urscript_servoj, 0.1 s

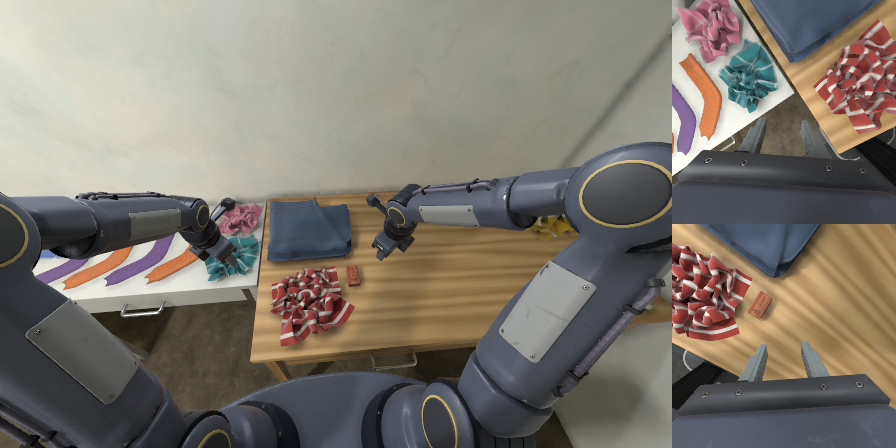R joints 2 24 11 114 -42 40 -2, 465 -189 1005, 21 0 -98, 63 -77 13, 48. L joints -8 24 -12 109 -24 36 -28, 486 250 1005, 21 0 -98, -63 -76 -13, 49. Torso joints 586. Base. Head -6 49. Camera 66 -8 1597, 65 -6 -76, -10 -100 0
servoj([0.0357, 0.4188, 0.1923, 1.9826, -0.7324, 0.6977, -0.0421]) # right
rq_move(145) # right
servoj([-0.1315, 0.4134, -0.2146, 1.8985, -0.4152, 0.6253, -0.4864]) # left
rq_move(141) # left
set_torso([0.586])
set_base([0.000, 0.000, 0.0000])
set_head([-0.0985, 0.8515])

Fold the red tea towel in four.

servoj([0.0345, 0.4191, 0.1911, 1.9841, -0.7346, 0.6986, -0.0400]) # right
rq_move(138) # right
servoj([-0.1354, 0.4149, -0.2188, 1.8983, -0.4191, 0.6281, -0.4817]) # left
set_base([0.000, 0.000, 0.0006])
